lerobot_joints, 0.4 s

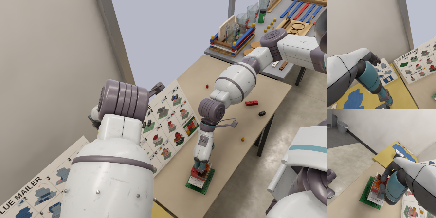R joints 77 38 -94 122 74 -45 -20, 398 83 102, -2 7 -100, -18 98 7, 0, tips 24 43 134, 27 71 136, 9 54 93. L joints 105 80 -66 134 78 -86 53, 520 328 506, 0 0 -100, -100 0 0, 119, tips 22 14 152, 30 -130 154, 6 -130 154. Torso joints 534. Base. Camera 109 517 1052, 50 -46 -74, -76 -64 -12
{"right_j1.pos": 76.8, "right_j2.pos": 37.9, "right_j3.pos": -94.2, "right_j4.pos": 121.8, "right_j5.pos": 73.8, "right_j6.pos": -44.6, "right_j7.pos": -20.5, "right_grip.pos": 0, "right_thumb_x.pos": 24.3, "right_thumb_y.pos": 42.9, "right_thumb_z.pos": 133.6, "right_index_x.pos": 27.5, "right_index_y.pos": 71.1, "right_index_z.pos": 135.8, "right_middle_x.pos": 8.8, "right_middle_y.pos": 54.5, "right_middle_z.pos": 92.6, "left_j1.pos": 105.4, "left_j2.pos": 80.4, "left_j3.pos": -65.8, "left_j4.pos": 133.9, "left_j5.pos": 77.7, "left_j6.pos": -85.6, "left_j7.pos": 52.6, "left_grip.pos": 100, "left_thumb_x.pos": 21.5, "left_thumb_y.pos": 13.5, "left_thumb_z.pos": 151.9, "left_index_x.pos": 29.9, "left_index_y.pos": -129.7, "left_index_z.pos": 153.6, "left_middle_x.pos": 5.8, "left_middle_y.pos": -130.2, "left_middle_z.pos": 154.5, "t1.pos": 533.9, "forward.pos": 0.0, "left.pos": 0.0, "turn_left.pos": 0.0}

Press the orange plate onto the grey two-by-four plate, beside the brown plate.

{"right_j1.pos": 76.0, "right_j2.pos": 37.5, "right_j3.pos": -94.7, "right_j4.pos": 120.7, "right_j5.pos": 73.2, "right_j6.pos": -44.2, "right_j7.pos": -21.0, "right_grip.pos": 0, "right_thumb_x.pos": 24.3, "right_thumb_y.pos": 45.6, "right_thumb_z.pos": 133.5, "right_index_x.pos": 27.4, "right_index_y.pos": 67.9, "right_index_z.pos": 134.9, "right_middle_x.pos": 8.8, "right_middle_y.pos": 54.5, "right_middle_z.pos": 91.5, "left_j1.pos": 105.4, "left_j2.pos": 80.4, "left_j3.pos": -65.8, "left_j4.pos": 133.9, "left_j5.pos": 77.7, "left_j6.pos": -85.6, "left_j7.pos": 52.6, "left_grip.pos": 100, "left_thumb_x.pos": 21.5, "left_thumb_y.pos": 13.5, "left_thumb_z.pos": 151.9, "left_index_x.pos": 29.9, "left_index_y.pos": -129.7, "left_index_z.pos": 153.6, "left_middle_x.pos": 5.8, "left_middle_y.pos": -130.2, "left_middle_z.pos": 154.5, "t1.pos": 533.8, "forward.pos": -0.1, "left.pos": 0.0, "turn_left.pos": 0.0}
